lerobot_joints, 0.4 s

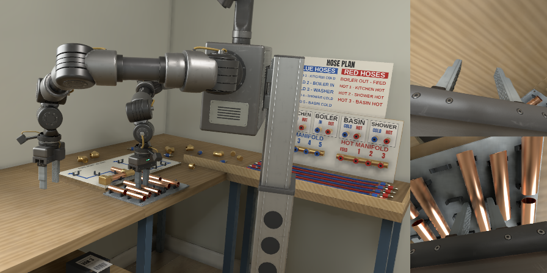R joints 80 -2 -115 102 -68 -15 -147, 379 -11 16, 0 0 -100, 33 94 0, 30. L joints 92 29 -115 81 -66 5 -36, 580 278 92, 0 0 -100, 2 -100 0, 60. Torso joints 778. Base. Camera -145 1444 542, 20 -96 -20, -97 -21 7
{"right_j1.pos": 79.9, "right_j2.pos": -2.2, "right_j3.pos": -115.0, "right_j4.pos": 101.6, "right_j5.pos": -67.8, "right_j6.pos": -14.6, "right_j7.pos": -147.5, "right_grip.pos": 28, "left_j1.pos": 91.7, "left_j2.pos": 29.2, "left_j3.pos": -115.0, "left_j4.pos": 81.4, "left_j5.pos": -66.1, "left_j6.pos": 4.9, "left_j7.pos": -35.8, "left_grip.pos": 55, "t1.pos": 777.9, "forward.pos": 0.0, "left.pos": 0.0, "turn_left.pos": 0.0}

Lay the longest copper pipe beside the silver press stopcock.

{"right_j1.pos": 79.9, "right_j2.pos": -2.2, "right_j3.pos": -115.0, "right_j4.pos": 101.5, "right_j5.pos": -67.8, "right_j6.pos": -14.6, "right_j7.pos": -147.5, "right_grip.pos": 0, "left_j1.pos": 91.7, "left_j2.pos": 29.2, "left_j3.pos": -115.0, "left_j4.pos": 81.4, "left_j5.pos": -66.1, "left_j6.pos": 4.9, "left_j7.pos": -35.8, "left_grip.pos": 55, "t1.pos": 777.9, "forward.pos": 0.0, "left.pos": 0.0, "turn_left.pos": 0.0}
